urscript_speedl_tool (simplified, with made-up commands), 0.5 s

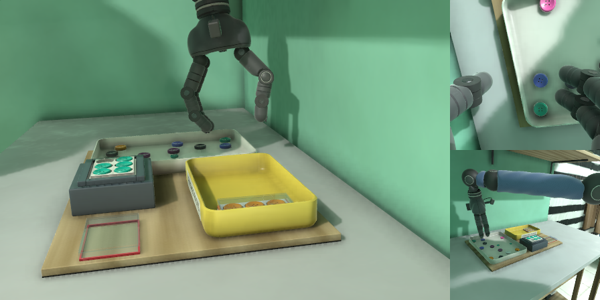R 8 147 808, 15 97 -20, -98 17 8, 75, tips 0 -50 177, 15 48 178, -15 48 178. Base. Camera 219, -1 25 97, 100 4 0

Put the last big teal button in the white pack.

speedl(in_tool([-0.075, -0.049, -0.009, 0.12, 0.03, -0.27]), a=5)
rq_move(129)
set_thumb([0.000, 0.000, 0.000])
set_index([0.000, 0.000, 0.000])
set_middle([0.000, 0.000, 0.000])
set_base([0.000, 0.000, 0.000])
